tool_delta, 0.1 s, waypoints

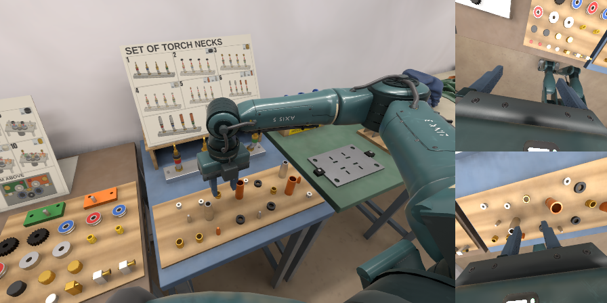R -10 409 330, 0 100 1, 92 0 38, 41. L -448 245 28, 0 100 0, 91 0 41, 110. Base. Head -24 41. Camera 1312, 0 65 76, 100 0 0

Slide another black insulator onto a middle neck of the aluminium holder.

R456523540500500500500 L500500500500500500500 B500499500 E502500
